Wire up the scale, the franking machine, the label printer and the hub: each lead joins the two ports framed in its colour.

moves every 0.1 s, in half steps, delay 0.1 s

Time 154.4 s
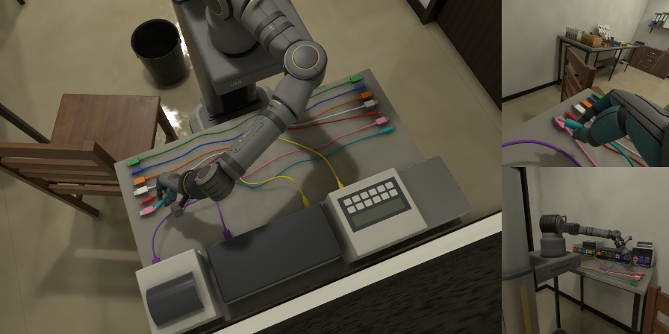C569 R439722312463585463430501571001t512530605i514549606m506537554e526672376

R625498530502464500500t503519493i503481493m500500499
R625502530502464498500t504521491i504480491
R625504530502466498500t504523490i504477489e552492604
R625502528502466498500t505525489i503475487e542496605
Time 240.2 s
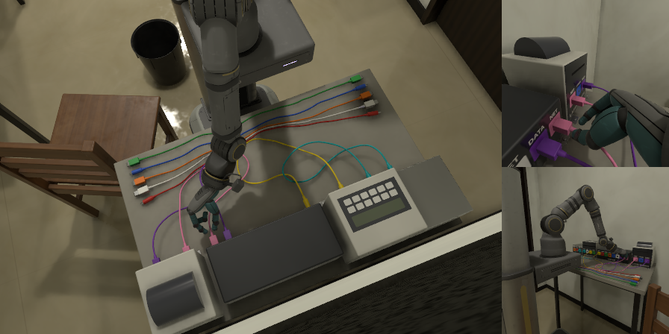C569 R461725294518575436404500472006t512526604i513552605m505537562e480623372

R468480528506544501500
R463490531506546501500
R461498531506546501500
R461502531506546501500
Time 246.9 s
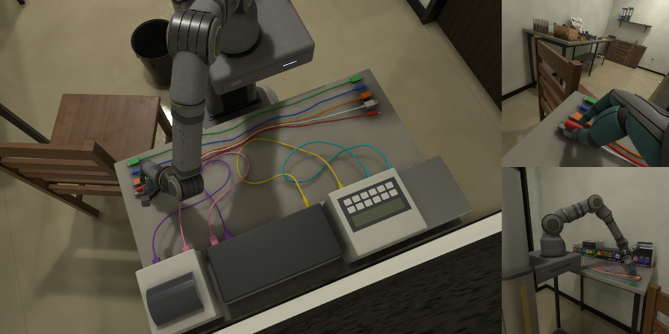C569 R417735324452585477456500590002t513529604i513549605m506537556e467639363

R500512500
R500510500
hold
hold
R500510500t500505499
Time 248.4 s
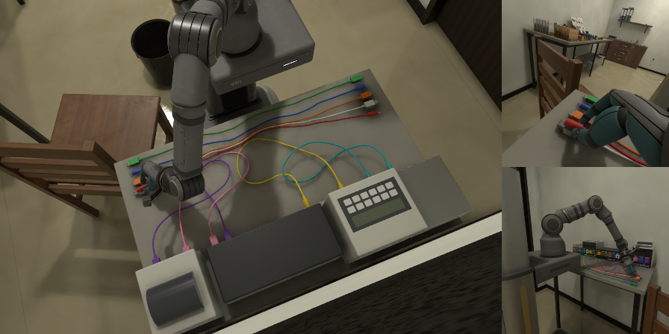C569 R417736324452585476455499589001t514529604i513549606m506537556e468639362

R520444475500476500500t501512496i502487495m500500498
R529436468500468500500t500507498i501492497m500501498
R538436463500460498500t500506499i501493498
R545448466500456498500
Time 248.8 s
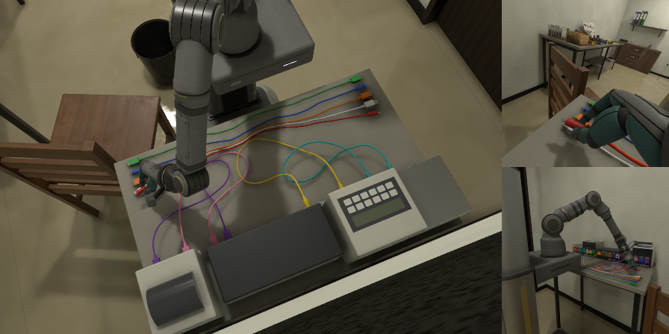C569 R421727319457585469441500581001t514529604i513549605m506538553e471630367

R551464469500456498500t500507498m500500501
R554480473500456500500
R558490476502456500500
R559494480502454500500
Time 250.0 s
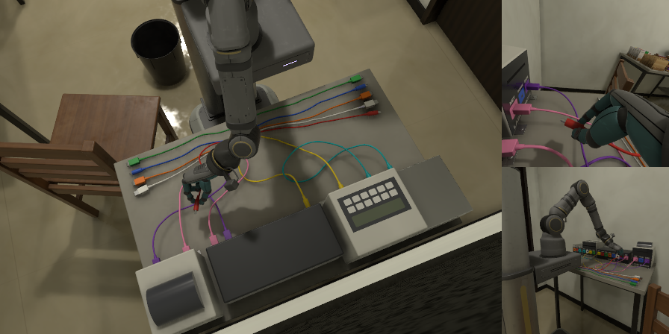C569 R461720310493586449401500512002t513529604i513549606m506538554e484618378

R624508522502466498500
R626508524502470500500
R624510524502470500500
R623516516500468500500
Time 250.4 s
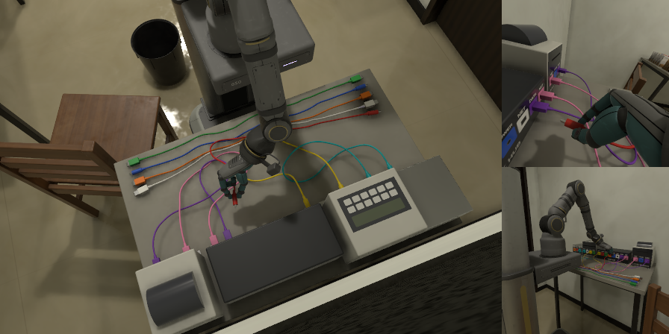C569 R484722314504586449400500492002t513529604i513549606m506538554e490617381

R620520505500466500500
R606524493500468500500
R587524486502472498500
R561520484502478498500
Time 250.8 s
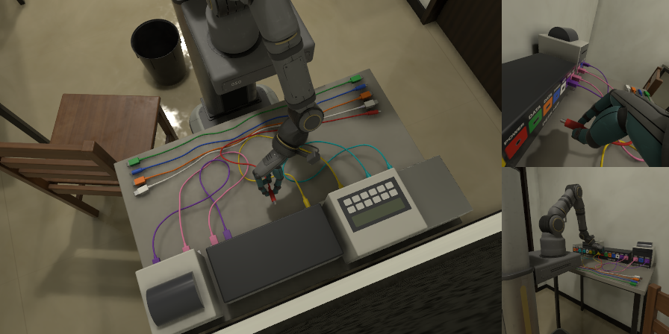C569 R502725315513586451403499474002t513529604i513549606m506538554e496619379

R538514485500484498500
R520508491
hold
R500500498500500500500
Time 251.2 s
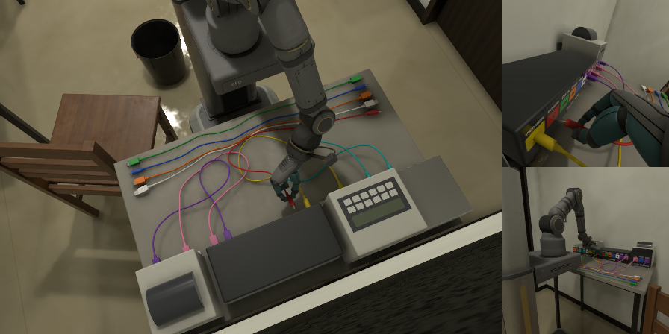C569 R512728313519586453407500464002t513529604i513549606m506538554e498623377

hold
hold
R499502494498508500500
R501504490498516500500
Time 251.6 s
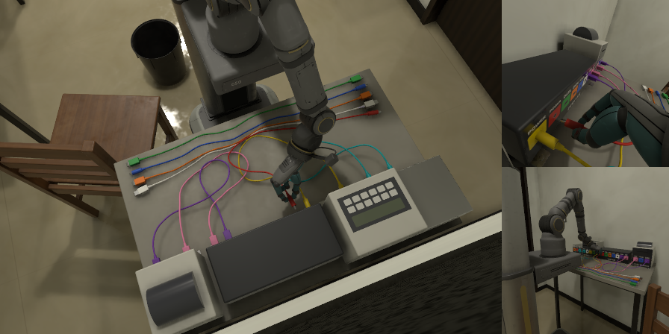C569 R512728313518586453407500464002t513529604i513549606m506538554e498623377

R501504490498518500500
R501504492498514500500t502507498
hold
hold
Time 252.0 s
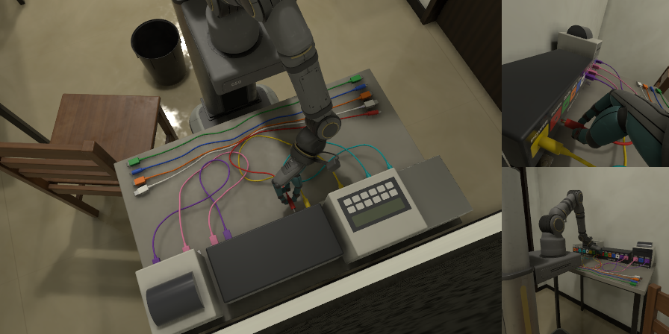C569 R512729311514586450404500472002t513529604i513549606m506538554e500625376

hold
R498500498
R501500496500498500500
R501500494
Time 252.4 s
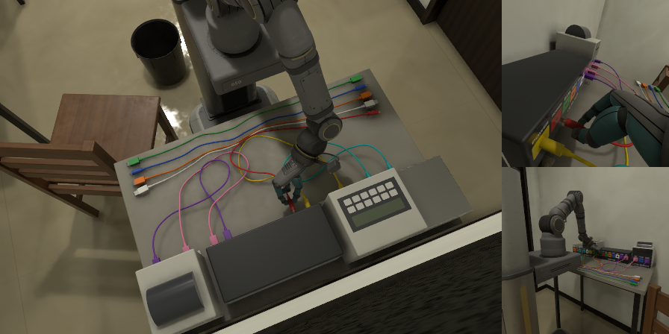C569 R512729311514585450404500473002t514529604i513549606m506538554e500625375

R503500492
R503500490
R503500490500502498500
R503500490500510498500
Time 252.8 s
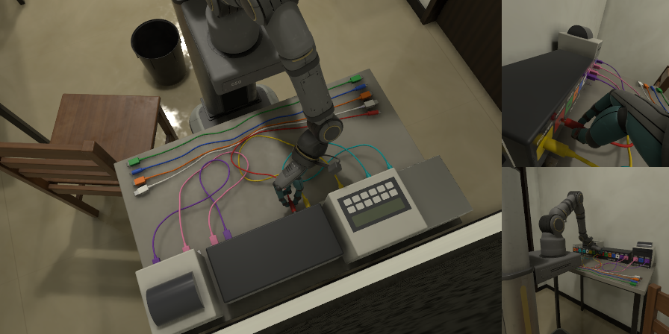C569 R512729309514585450404500473002t514529604i513549606m506538554e500626375

R505500491500516500500
Rt502509497i502491497
R503500494t503510497i502489496m500500499
Rt504512496i502487495
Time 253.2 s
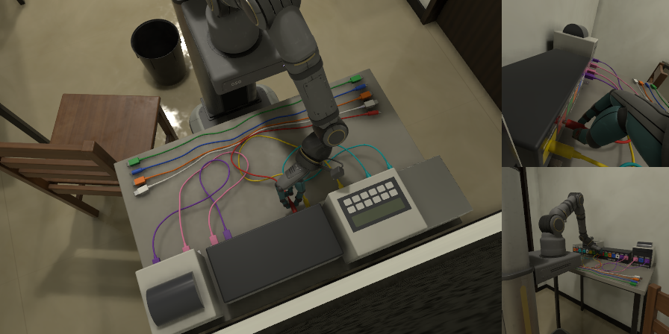C569 R513729309510586449402500479001t512529604i514549606m506538554e501628374

Rt504513496i502486495
Rt504514495i502485494
hold
R501500496500502500500
R503502494500504500500
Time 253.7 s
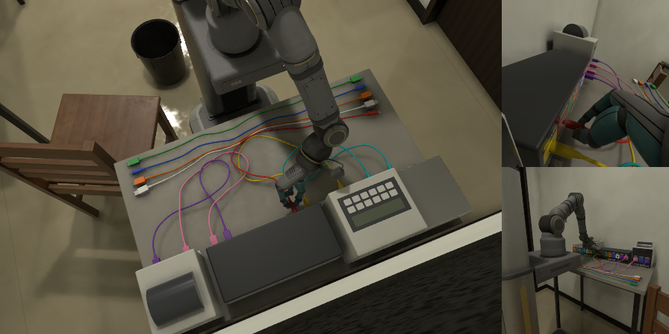C569 R513729308510586449402500480001t512530604i513549606m506538553e501628374

R505498495500506498500
R505494493
R501494492500504500500
R499498490500504500500
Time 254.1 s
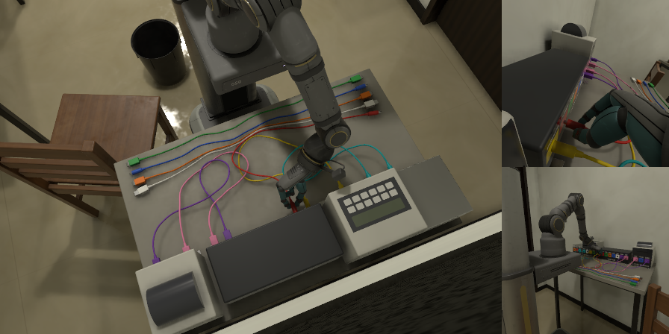C569 R514729308509586449402500482001t512530604i513549606m506538553e501628373

hold
R501502492
R503502494t507514495
hold
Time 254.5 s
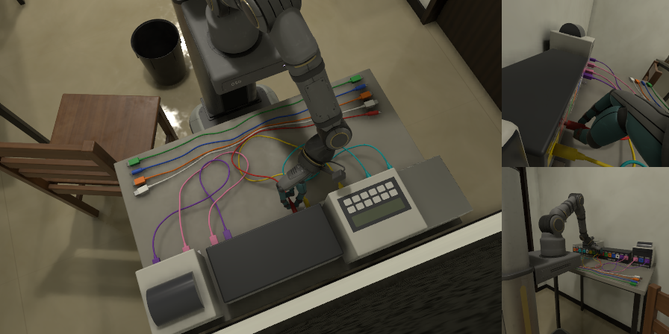C569 R513729308508586449401500484001t511530604i513549606m506538553e501629373

hold
hold
R503500492498502500500
R503500492498504500500
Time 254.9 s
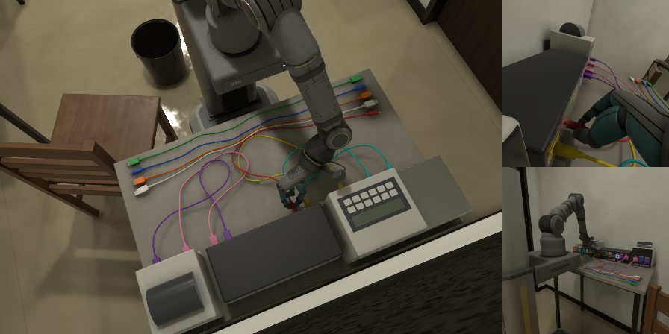C569 R514729308508586449401500484001t512530604i513549606m506538553e501629373

R503498490500504500500
Rt505510497i502489496
R499500494499496494500t502503499i501496499
R496500499495490489500t500499500i500501500
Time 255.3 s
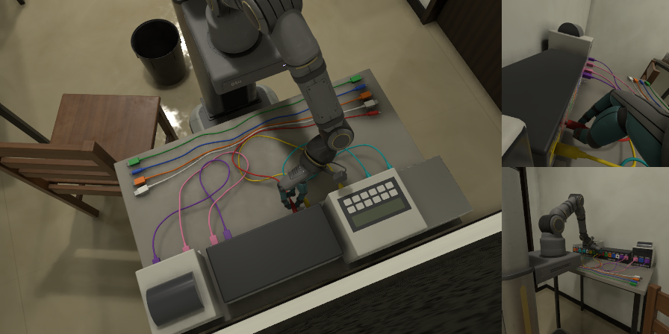C569 R514729308507586449401500486001t511530604i513549606m506538553e502629373

Rt501498500
R498500502t501498500i500501500
Rt500498500i499502500
Rt500495500i499506499m500500501
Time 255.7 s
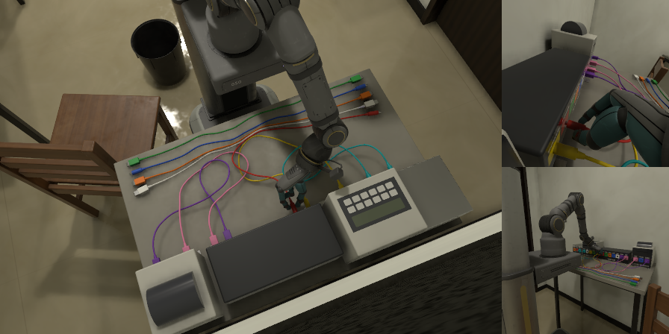C569 R514729308513584448402504482004t512527604i513551606m506538553e500627374

Rt501496500m500501503
Rm500499506
Ri500501500m500497505
R498500500500498498500m500499505
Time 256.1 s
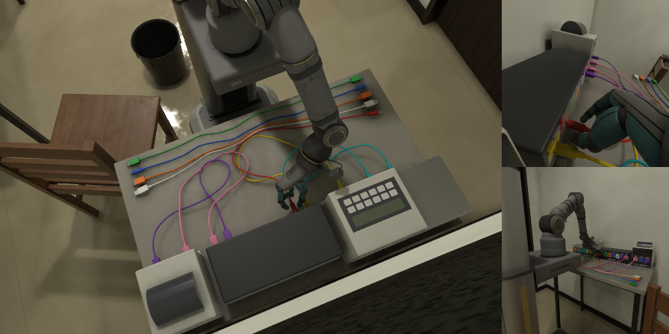C569 R514729308513584448402504482011t512524604i512557605m506537557e500627374

R495498503497496492500t500499500m499500504
R493498507494492485500
R492498511493488481500
R492498513493486479500
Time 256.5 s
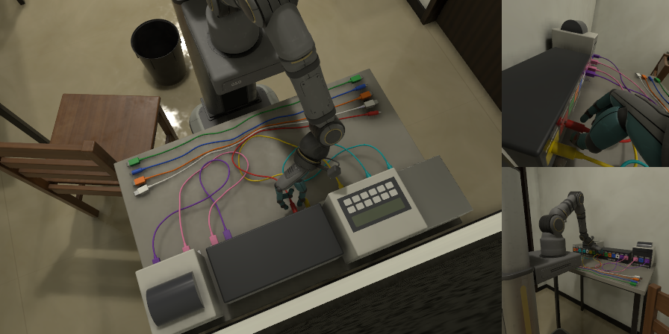C569 R513729308518583447402508479011t512523604i513557605m505536562e499626375

R492498513493486477500
R490498513493488477500
R490498513493488477500
R492500513495488479500
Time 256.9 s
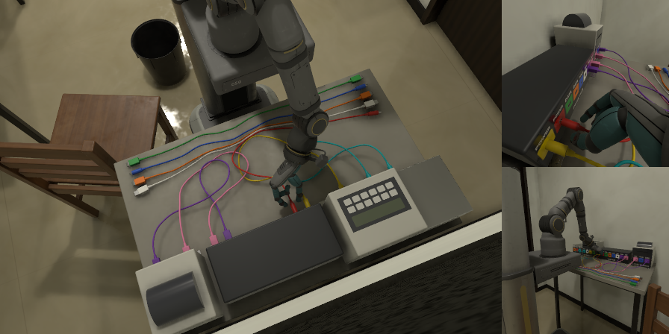C569 R512728311535576445407521470011t512523604i513557605m505536562e496621378

R495500509496492485500
hold
hold
hold
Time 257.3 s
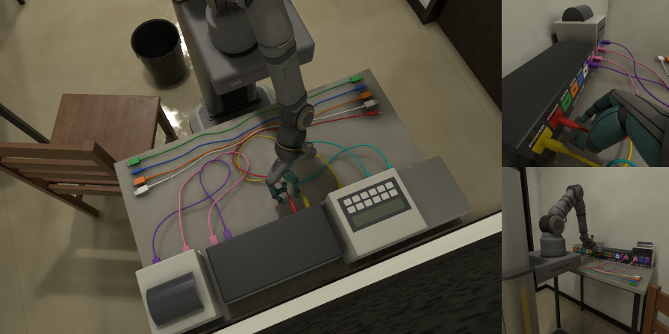C569 R512728312543571445410528465011t512523604i513557605m505536562e494620378

hold
R498500500496500516500
R500502498490500529500
R502504498484500540500
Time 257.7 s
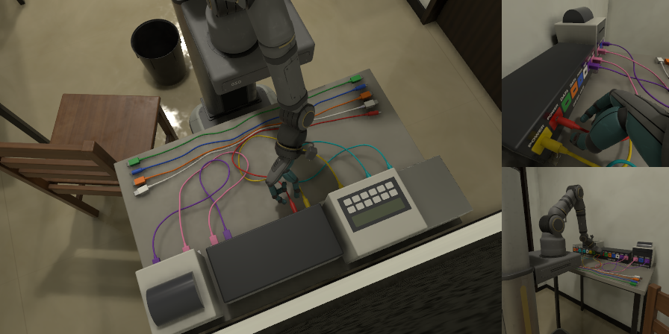C569 R512728312538573443409520465011t512523604i513557605m505536562e496621378

R502506498484500540500
R500504500488500529500
hold
hold
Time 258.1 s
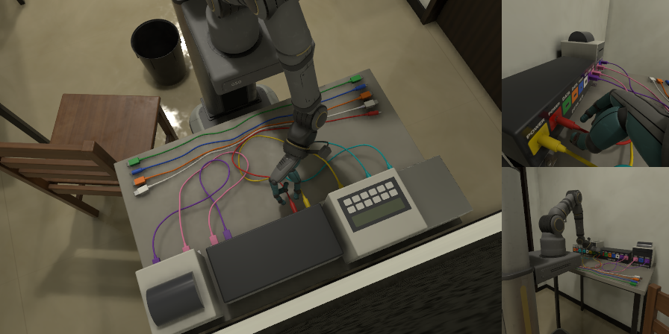C569 R512729312524574438407500464011t512523604i513557605m505536562e502625377

hold
R503502496
R503504494t500501500i500498500
Rt500504500i500496500
Ri500496500
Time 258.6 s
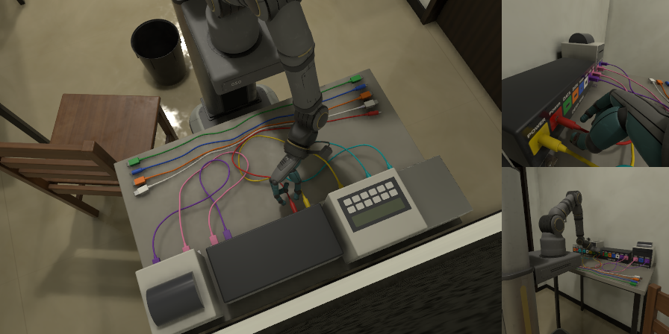C569 R512730312524574438407500464010t512523604i513556605m505536562e502626376

Ri500495500
Rt500503500i500495500
Ri500495500
Rt500503500i500495500
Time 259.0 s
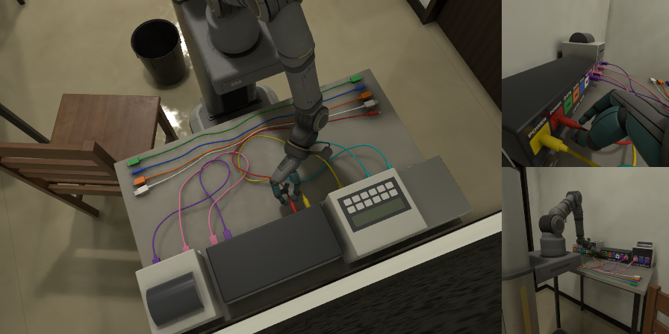C569 R512730311524574438407500464004t512527604i513551605m505536562e502626376

Rt500503500i500495500
Rt500503501i501495500
Rt500503501i500498500
Rt501501499i501496498
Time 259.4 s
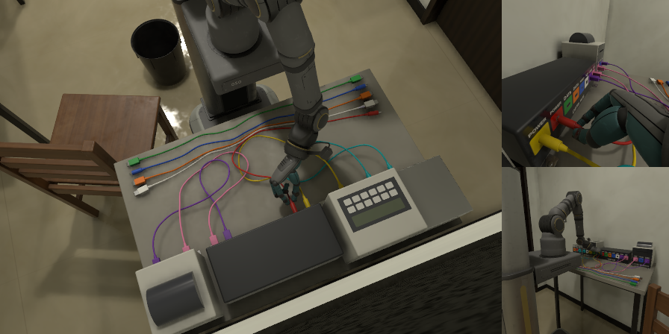C569 R512730311524574438407500464000t512530605i514546606m505536562e502626376

Rt501506498i501492497m500500498
Rt501512496i502486495m501500497
hold
R500498498m500500497
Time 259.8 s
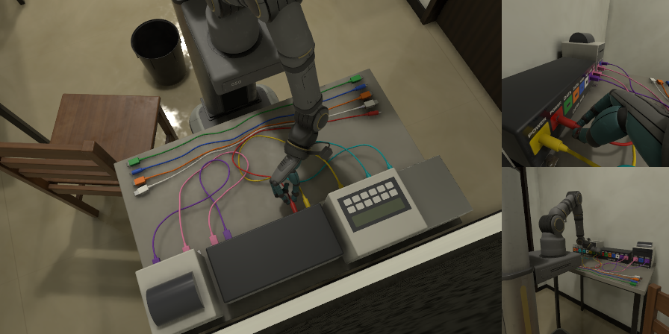C569 R512730311524574438407500464000t513530605i514545606m505536560e502626376

Ri502487495
R501496496t501512496m500500497
R503496492500502500500
R506496489500506500500m500500497
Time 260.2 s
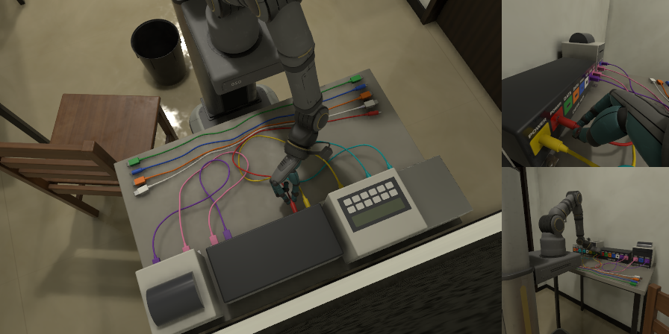C569 R512729311524574438407500464000t512530605i514545606m505537557e502626376

R508498487500508500500i503486495
R510498483500508500500m500500498
R511500481500508500500
R513498480
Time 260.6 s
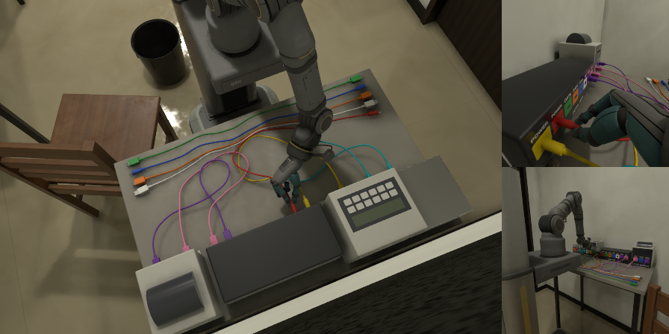C569 R512729310520575437405500470000t513530605i520543606m505537554e503626376

Rt501510497i496490496m500501499
R515498478t501509498i496492497m500501500
hold
R510502483t504510497i501489496m500500502
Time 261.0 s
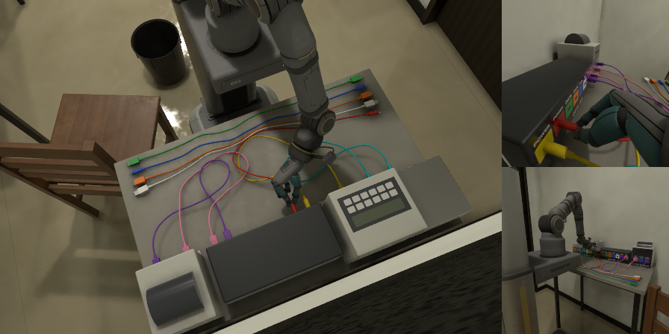C569 R512728310519575436404500471000t509530605i514545606m505537554e503627375

hold
hold
R503502494498496498500t504508498i502490497
R497500504498492498500t504503499i501496498m500499503
R495496509500490500500t504498500i500503499m500500505
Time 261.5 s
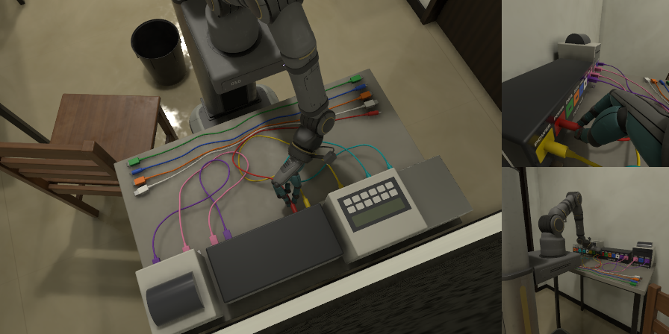C569 R512729310521574436405500469000t510531604i514545606m505537556e503626376

R494490513500490500500t503501500i500502499m500500505
R497480520500484500500t502496500i499508498m500500505
R503472525500476500500i499508499
R512468530500466500500i499505500
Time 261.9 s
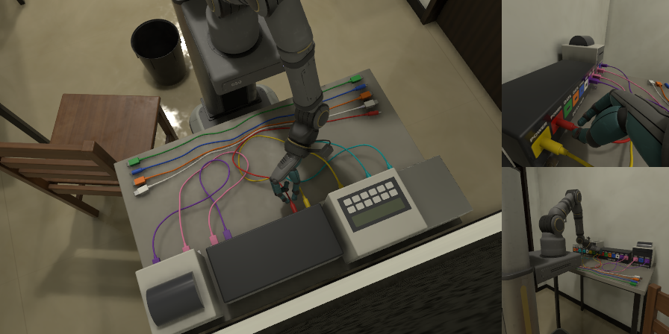C569 R512726313527574439408500460004t513527604i513552604m505537562e501622379

R521470533500460500500
R529480537502456500500i500500501
R533490535502454500500
R538498532500454500500
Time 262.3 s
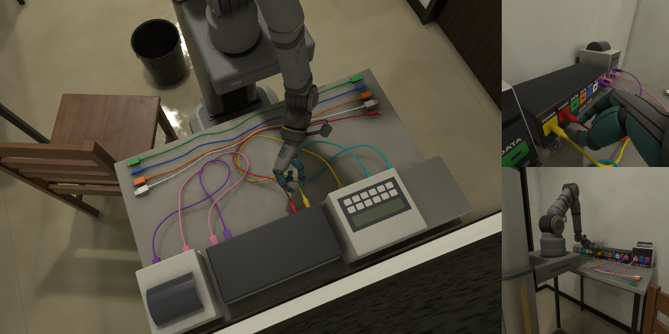C569 R517722320541575448422500438007t513526604i513553605m505537563e497616384

R540502530500454500500
R542504530500454498500
R542504530500454498500
R540504532500454498500
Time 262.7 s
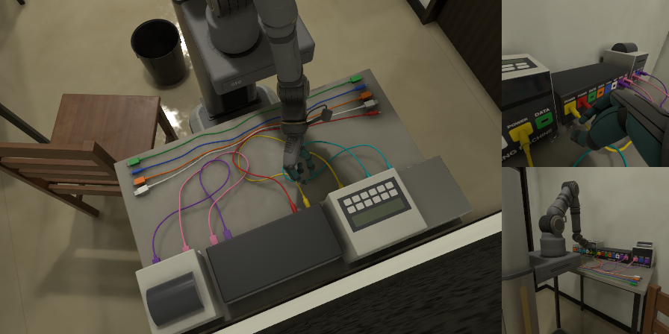C569 R525722326554574461442500419006t513526604i513553606m505537563e496615385

R540502532500454500500
R538502534500454500500
R537504536500454500500
R537508540500454500500
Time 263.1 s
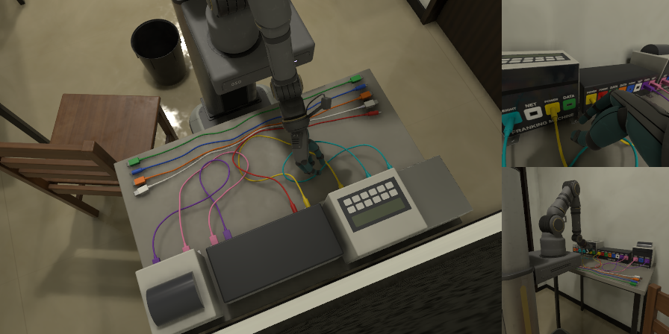C569 R532723332563575478467500406006t513526604i513553606m505537563e493615384

R536512542502452500500
R536518542502452498500
R534522541500454498500
R532524541500458498500
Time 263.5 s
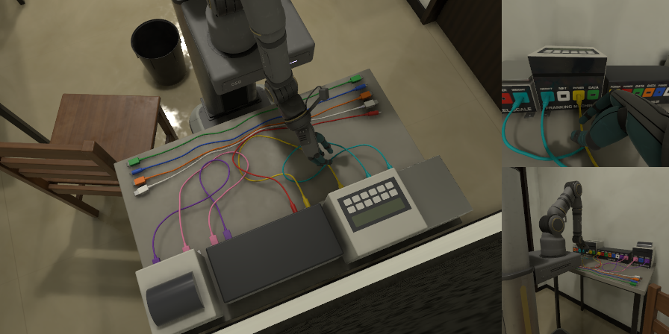C569 R538725339566575495492500400006t513526604i513553606m505537563e492616382

R529524540500462500500
R523522534500468500500
R516518527500476500500
R510512516500484500500
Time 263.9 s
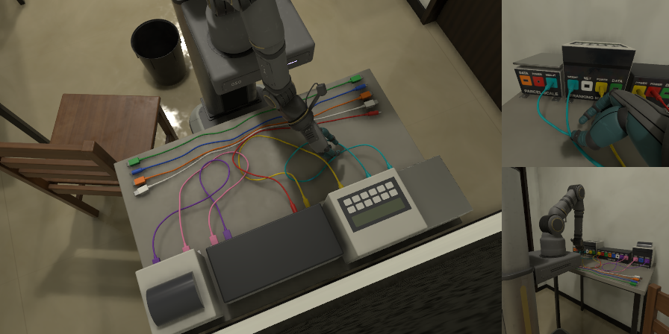C569 R544730347566575510516500401006t513526604i513553606m505537563e492621377

hold
hold
hold
hold
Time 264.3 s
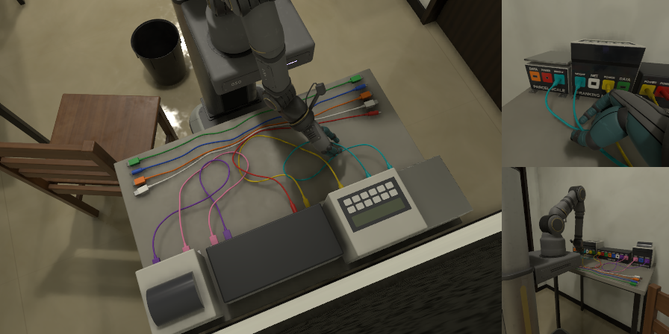C569 R544731348565575512519500402006t513526604i513553606m505537563e492621376

hold
B499501500
B495507500
B486519500
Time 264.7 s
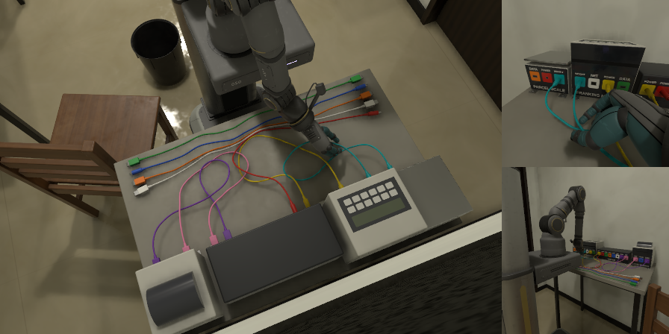C569 R544731348565575513519500402006t513526604i513553606m505537563e492621376

B477532500
B471541500
B469544500
Ri500498499 B471540500
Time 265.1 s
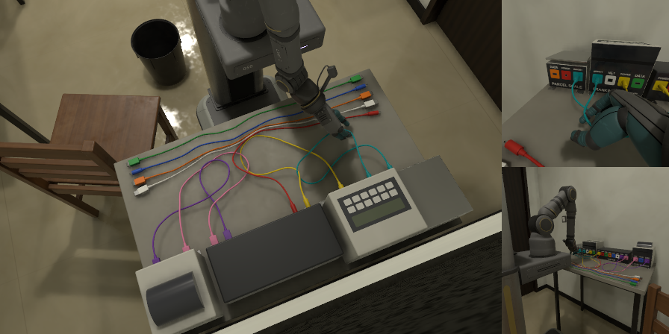C569 R555731365565575512519500402008t513526604i512557606m505537563e503621393

Ri500495499m500500499 B478532500
Ri501492499 B487519500
Ri502489498
Ri502490498
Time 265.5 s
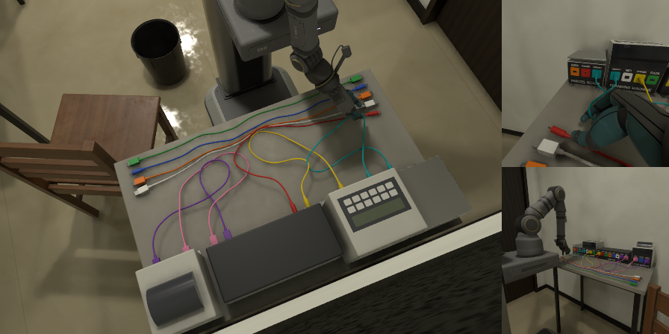C569 R562731374565575512518500402008t513526604i512557606m505537562e509621402

Ri502490498
R501500504500500500500i501492499
hold
Rm499500501
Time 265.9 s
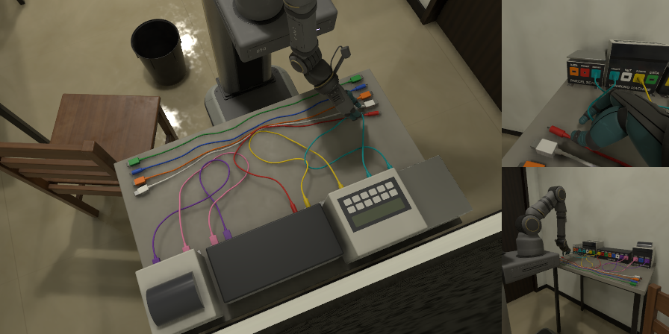C569 R561731374566575512518500402006t513526604i513553606m505536562e509621402

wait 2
R495490489m500500501
R491480479
R484466471
R478454473
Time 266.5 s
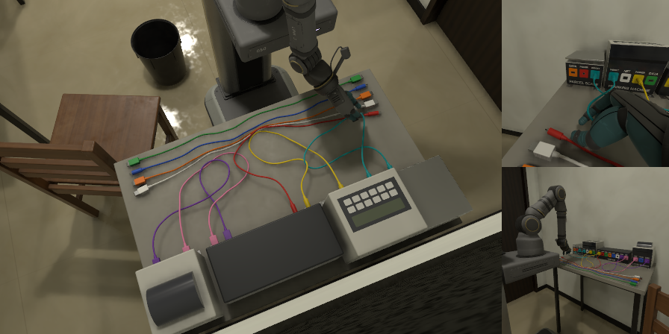C569 R561729372565575512518500402005t513526604i513550605m505536563e508620403

R472446484i500500499
R470446496i500501500
R475458505i500503500m501501500
R483470504i499503500
